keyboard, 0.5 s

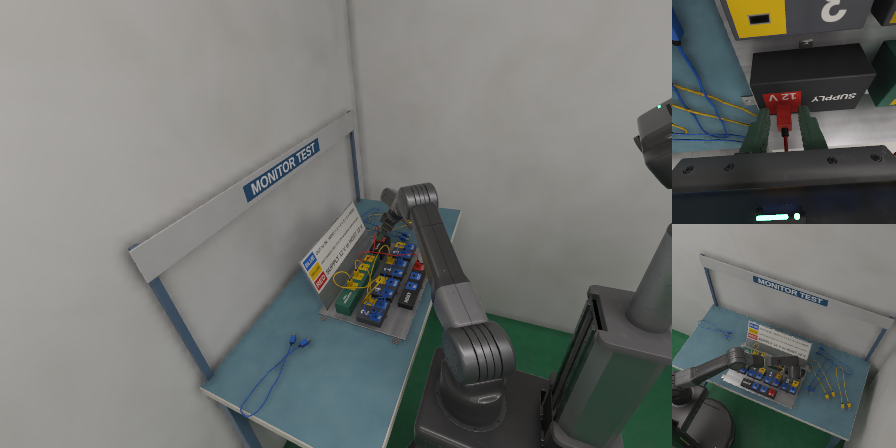R 100 842 1216, -46 86 23, -45 0 -89, 32. Base. Camera 920, -7 52 85, 99 13 0

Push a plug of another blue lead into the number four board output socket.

> d16 r65 s18 q1 l3 z3
